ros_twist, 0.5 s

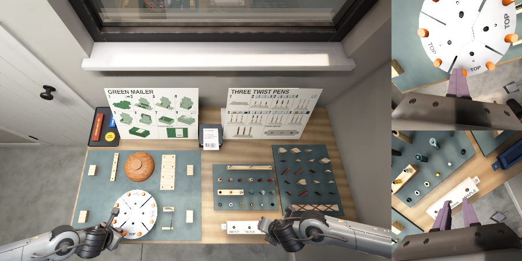R 120 -281 981, 0 0 -100, -46 -89 0, 27. L 99 319 960, 0 0 -100, -50 -87 0, 0. Base. Head 0 69. Camera 216 0 1812, 36 0 -93, 0 -100 0

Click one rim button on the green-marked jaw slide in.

right_twist: {linear: {x: 0.000, y: 0.000, z: 0.000}, angular: {x: 0.00, y: 0.00, z: 0.00}}
right_gripper: {position: 0.027}
left_twist: {linear: {x: 0.059, y: 0.060, z: -0.028}, angular: {x: 0.00, y: 0.00, z: 0.00}}
left_gripper: {position: 0.000}
cmd_vel: {linear: {x: 0.000, y: 0.000}, angular: {z: 0.000}}
head: {pan: 0.00, tilt: 0.00}
